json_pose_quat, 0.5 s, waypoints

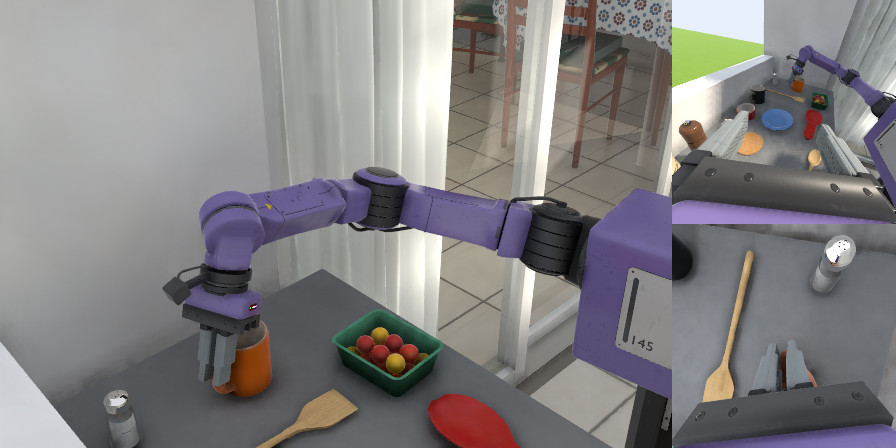R 596 -476 70, 36 9 -93, 24 -97 0, 13. L 534 222 290, 15 -95 -26, -99 -14 -6, 94. Base. Camera 1092 212 789, -64 -58 -51, -65 76 -4
{"right": {"position": [0.596, -0.476, 0.070], "rotation": [0.024, -0.974, -0.119, -0.189], "gripper": 0.013}, "left": {"position": [0.534, 0.222, 0.290], "rotation": [0.380, 0.586, -0.535, 0.475], "gripper": 0.094}, "base": [0.000, 0.000, 0.000]}

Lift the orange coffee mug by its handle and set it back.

{"right": {"position": [0.593, -0.477, 0.078], "gripper": 0.044}, "left": {"position": [0.533, 0.222, 0.290]}}
